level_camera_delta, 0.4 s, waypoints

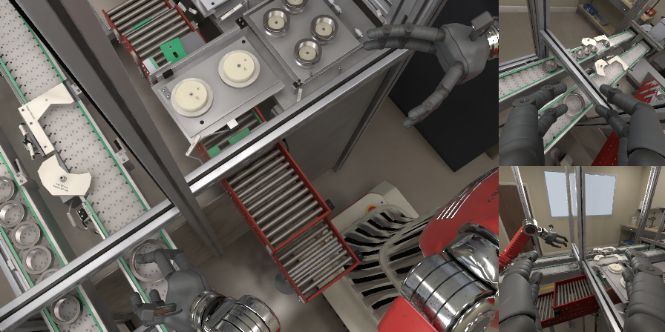R 220 683 349, -93 7 -35, -35 0 94, 126, tips 18 -74 147, 18 74 147, -18 74 147, -18 -74 147. L -178 818 46, -70 63 33, 14 -33 93, 48, tips 18 34 147, 18 -30 147, -18 -30 147, -18 30 147. Camera 1042, -1 96 29, 100 1 0

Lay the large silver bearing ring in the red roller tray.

R500500500 L487577495494473477501t500498500i500498499m500498499r500502499
